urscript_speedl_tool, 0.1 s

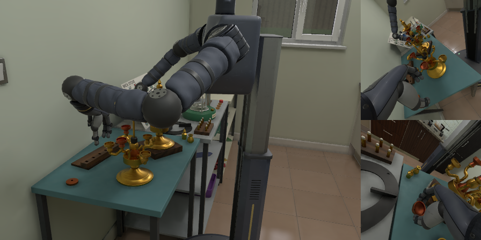R -117 588 1583, 0 100 0, 77 0 -64, 34, tips 15 21 124, 24 70 125, 6 71 125, -10 41 57, -22 42 51. L -258 402 950, 0 100 0, -23 0 -97, 50, tips 15 -14 125, 24 -79 125, 6 -80 126, -10 -41 66, -22 -40 60. Base. Camera 656, 1 33 94, 100 -3 0

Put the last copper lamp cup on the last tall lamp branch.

speedl(in_tool([-0.124, -0.052, -0.180, 0.01, -0.01, -0.56]), a=5) # right
rq_move(203) # right
set_thumb([0.000, 0.000, 0.000]) # right
set_index([0.000, 0.000, 0.000]) # right
set_middle([0.000, 0.000, 0.000]) # right
set_ring([0.000, 0.000, 0.000]) # right
set_little([0.000, 0.000, 0.000]) # right
speedl(in_tool([0.000, 0.000, 0.000, 0.00, 0.00, 0.00]), a=5) # left
rq_move(120) # left
set_thumb([0.000, 0.000, 0.000]) # left
set_index([0.000, 0.000, 0.000]) # left
set_middle([0.000, 0.000, 0.000]) # left
set_ring([0.000, 0.000, 0.000]) # left
set_little([0.000, 0.000, 0.000]) # left
set_base([0.000, 0.000, 0.00])
